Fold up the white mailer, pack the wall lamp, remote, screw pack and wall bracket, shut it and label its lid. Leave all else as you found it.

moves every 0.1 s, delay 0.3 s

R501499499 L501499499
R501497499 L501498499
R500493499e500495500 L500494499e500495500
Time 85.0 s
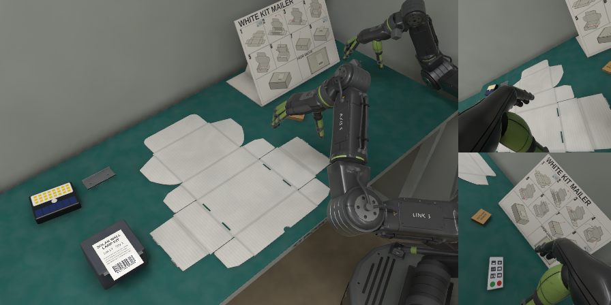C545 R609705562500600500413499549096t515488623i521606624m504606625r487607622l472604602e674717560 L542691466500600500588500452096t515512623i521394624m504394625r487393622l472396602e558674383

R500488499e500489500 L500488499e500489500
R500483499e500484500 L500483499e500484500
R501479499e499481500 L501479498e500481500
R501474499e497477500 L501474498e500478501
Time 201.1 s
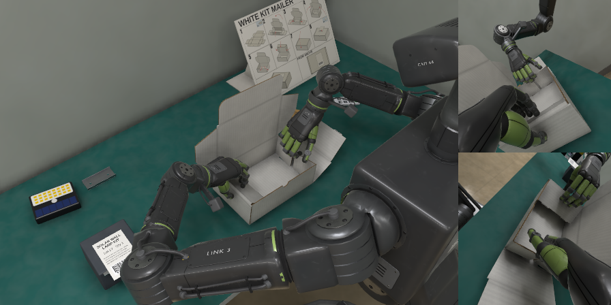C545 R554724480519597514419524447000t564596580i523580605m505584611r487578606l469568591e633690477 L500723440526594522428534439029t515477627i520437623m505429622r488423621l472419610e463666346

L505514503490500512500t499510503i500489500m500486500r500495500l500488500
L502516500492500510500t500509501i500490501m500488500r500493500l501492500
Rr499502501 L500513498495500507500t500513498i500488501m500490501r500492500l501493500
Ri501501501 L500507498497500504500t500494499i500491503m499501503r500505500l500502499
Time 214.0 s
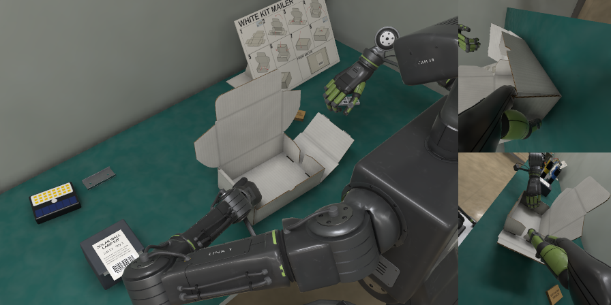C545 R583705502501600500410500456000t564596580i523581605m505584611r487579606l469568591e662675475 L499737437458581541424493436006t516453624i521433624m504432624r487432621l473430609e463668342

hold
Rt502498501i500500502
Rt511480513i500505511m500502503r500501502
Rt507449532i499515519m499509509r500507508l501505507
Rt481421542i498523515m499515512r500518513l502517514
Rt443414531i498515508m499515510r501521512l502533510
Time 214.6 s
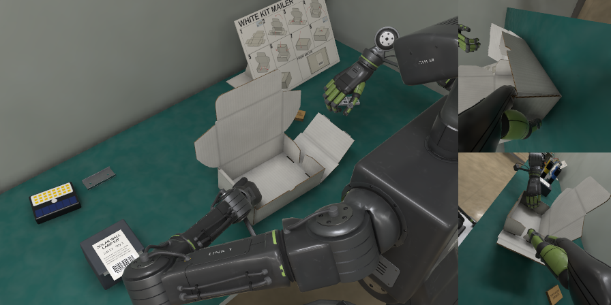C545 R583705502501600500410500456000t566595581i523581606m505585611r487579606l469568591e662675475 L499737437458581541424493436006t516454624i521433624m504432624r487432621l473430609e463668342

Rt448443515i499505502r501517507l502532501
Rt468466499i500502500m500507502l502517497
Rt489486497r500505501
Rt493493498r500503500
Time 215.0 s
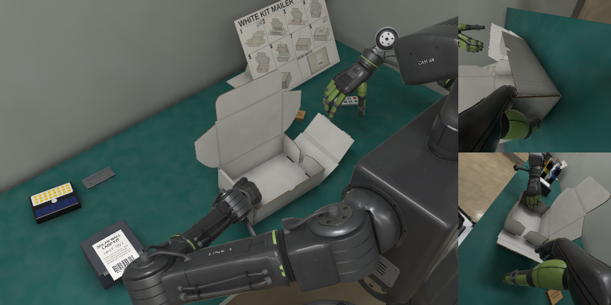C545 R583705502501600500410500456079t539509626i521604624m504601624r487599620l470595605e662675475 L499737437458581541424493436006t516454624i521433624m504432624r487432621l473430609e463668342

hold
R502502501500499500500t497506501i500494501m500492500r500493500l501495503
R509513512500492500500t499512501i500488501m500488500r500488500l500491505
R514527520500486500500i500487501m500488500r500488500l500492504
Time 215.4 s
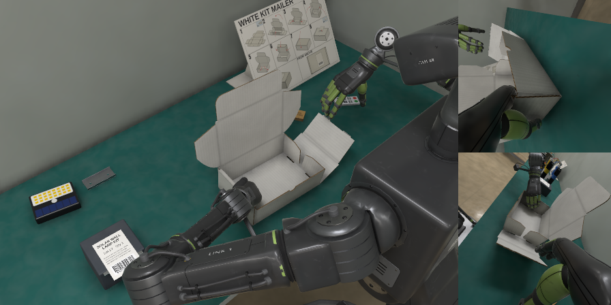C545 R583705502501600500410500456096t517488623i521606624m504606625r488606622l472605602e662675475 L499737437458581541424493436006t516454624i521433624m504432624r487432621l473430609e463668342

R511540517500488500500t500506501i500498500m500499500r500494500
R503545507500493501500t500520501i500491501m500495500r500496500l500496502
R490536492498497504500t500508500i500497500m500498500 Lt500491496m500502499r500502500
R479520481496499507500t501520499i500489500m500492500 L498501497501500501500
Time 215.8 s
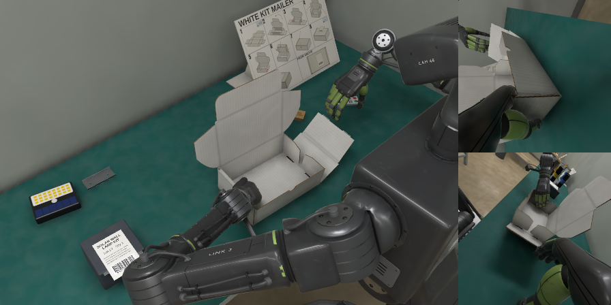C545 R587713508500600500417500445080t515499624i521593626m504594625r488594622l472595607e659677475 L499737437458581541424493436006t516454624i521433624m504432624r487432621l473430609e463668342

R472493477496500507500t500494499i500503499m500499500
R470471476t499491499i500503499m500499500
R469462475501500499500 Li500504500
R467464473503500495500i500501500
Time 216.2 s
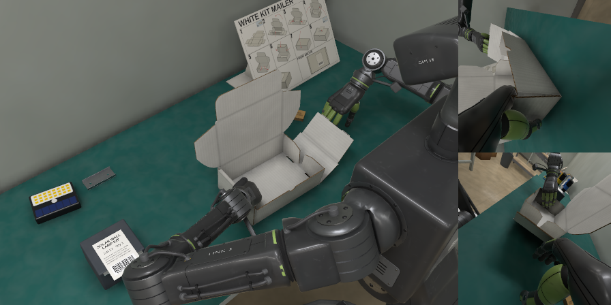C545 R581727504493600494420491441058t516515625i521586626m504590625r488592622l472593608e655684473 L498737437458581541424493436006t516454624i521434624m504433624r487433621l473430609e463668342

R464469471504500494500t500498500
R462476468504500494500 Li500504499r500502500
R460487466503500497500m500501500
R460497467
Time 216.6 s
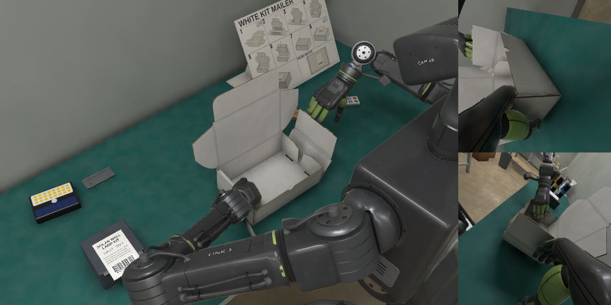C545 R567712493496600497419495441072t515504624i521591625m504590625r488592622l472593608e649684476 L498737437458581541424493436006t516454624i521434625m504433624r487433621l473430609e463668341

R466508472m499502500
R474516478
R483521484i500503500 Lr500502499
R490523489t500502500i500501500m500500501r500495500l501496501 Lm500499501
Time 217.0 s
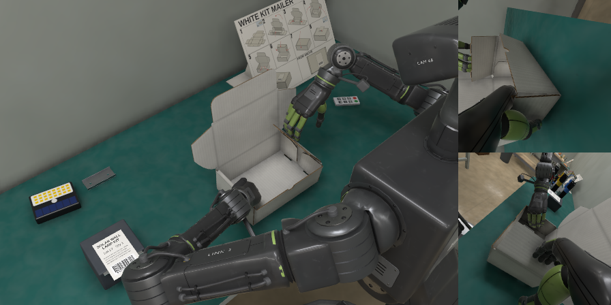C545 R550708480501600500419501441071t515503624i521588626m504590625r488592622l472593608e635687479 L498737437458581541424493436006t516455624i521434625m504433624r487434621l473430609e463668341

R494521493t501509500i500495500m501498500
R496517495t501520500i500489500m501495500 Lr500501500
R497512497t502531496i500483499m500492499r500499500
R498510498t501522497m500492500r500492500l500493500
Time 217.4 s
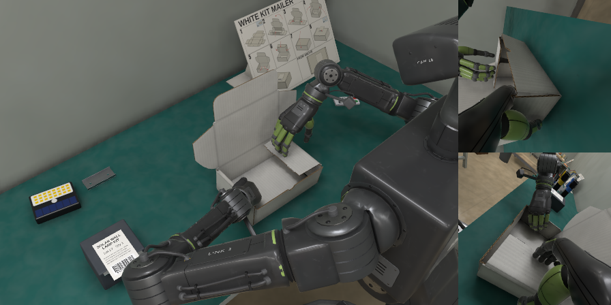C545 R543717474500600500419500441071t515504624i521590626m503589625r488589622l473590609e629692476 L498737437458581540424493435006t516455624i521434624m504433624r487434621l473430609e463668342

R499511497501500499500t502523495i500488498m500493499 Lt499489496
R499515496502499497500t501514498i500494499m500498500r500494500
R499516497502499496500t501507499i500499500m500501500
R499516497502500497500t501509499i500500501
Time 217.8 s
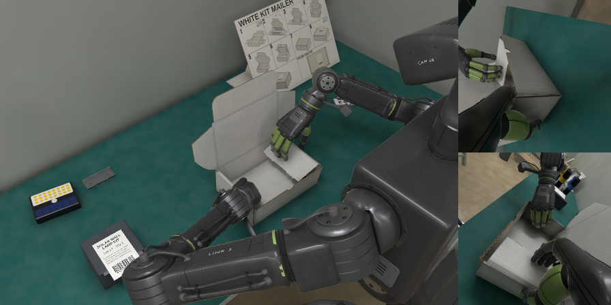C545 R542722474500600501419501442048t515517624i521578625m504581625r488583622l473584609e629694474 L498737437458581540424492435007t516455624i521435624m504432625r487434621l473430609e463668342

R499513497502500497500t502518497i500497500m500499500 L500501499
R500511498502500497500t502520496i500495499
R501508499502499498500t502521496i500495499m500497500 Lt498489496
R500507498501499499500t502525494i500494499m500497499
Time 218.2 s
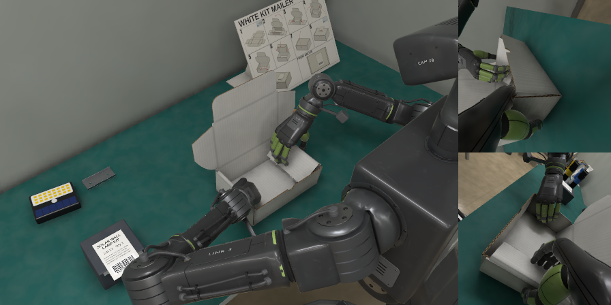C545 R543728474505600504419507442046t515517624i521575625m504581625r488580622l473582609e628695474 L498737437458581540424493435007t516455624i521435624m504432625r487435621l473430609e463668342

R500507498501500498500t503530491i499491498m500495499
R500508498t503530491
R500507498t504536486i500484496m500487498r500490500l500490500
R499505497t503535487i500485496m500488498r500489500l500489500 Li500502500r500501499
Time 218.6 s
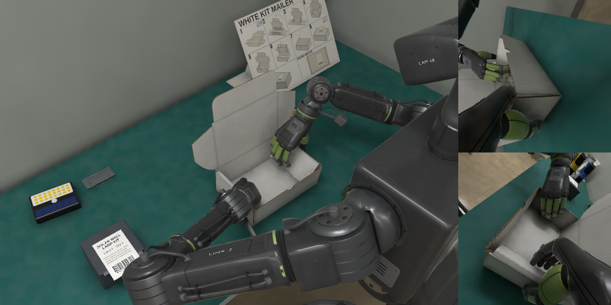C545 R544730475509599506420511441037t516522623i521570624m504578624r488580622l473582609e627695474 L498737437458581540424493435007t516456624i521435624m504432625r487435621l473430609e463668342

R498504497t504532487i500486496m500489498r500489500l500489500 Lt499487495r500501500
R498504496t504530487i500490497m500493499r500492500l500492500
R498505496t504530487i500490497m500494500r500493500l500494500
R498505496l500496500 Li500501499
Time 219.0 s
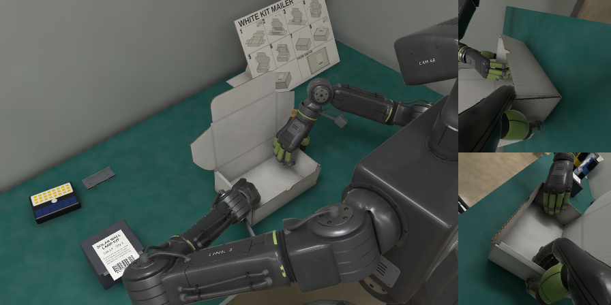C545 R545733476511599508420513442014t516534621i521559622m504566622r488572622l473574609e628695474 L498737437458581540424492435008t515457625i521436624m504432625r487435621l473430609e463668341

R498506496l500498500 Lr500501500
R498507496500499500500
R499507497
R499508497 Li500501500
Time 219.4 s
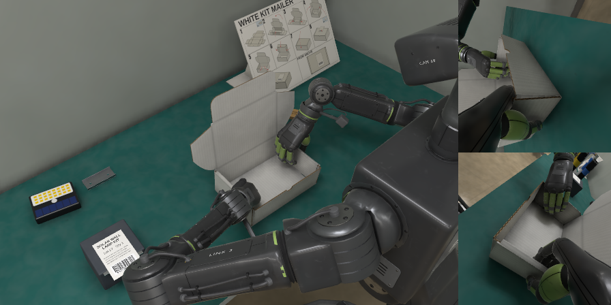C545 R546733477510599507419513442005t516537621i521556622m504558622r488563622l473565609e629695474 L498737437458581540424493435008t515457625i521436624m504432625r487435621l473430609e463668341

R499508497 Lt500486495
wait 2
R500507498499500500500
R501507499498500502500
R502507500497500503500i499490496
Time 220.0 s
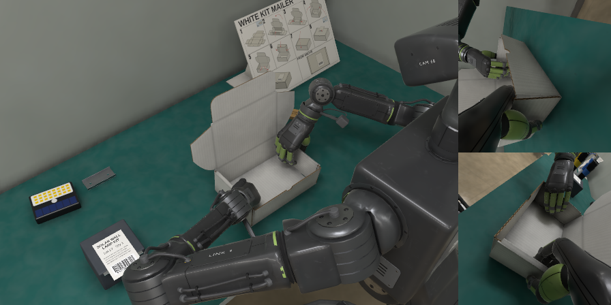C545 R546733477510599508420513442004t516538621i521556622m504558622r488562622l472565609e629695474 L498737436458581540424493435008t515457625i521435624m504432625r487436621l473430609e463668341

R503507500496500504500
R504508501496500504500 Lt501486495
hold
Rt503528486i499484494m501493498r500498500l500497500
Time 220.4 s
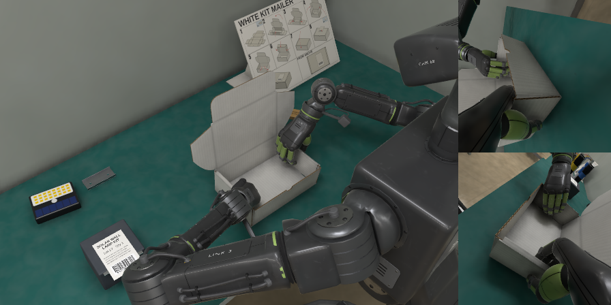C545 R546733477507600506419509442004t517539620i521557622m504559622r488562622l472565609e631695473 L498737436458581540424493435008t515457625i521435624m504432625r487436621l473430609e463668341

Rr500496500l500495500
hold
Rr500494498
Rr500493497l500498499
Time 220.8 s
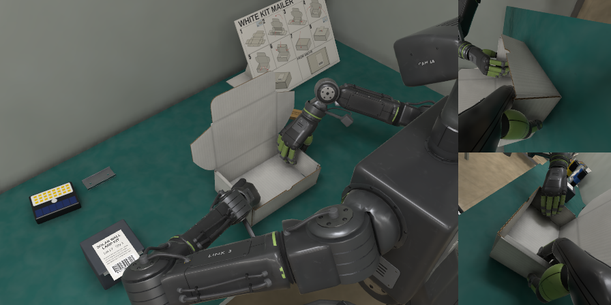C545 R546733478502600502419503441003t516541620i521559623m504560623r488562622l472563609e633695472 L498737436457581540424493435007t515456625i521435624m504432625r487436621l473430609e463668341

R502508499501500500500t503524488i499485495m500494498
R503509498506500505500t502519492i499489497m500496499r501495498
R504510497511500509500t501515495i499491498m500497500r501496499
R504511497514500511500t501512496i499493498m500498500r501497499l501500500
R504511497514500512500t501510497i499494499m500499500
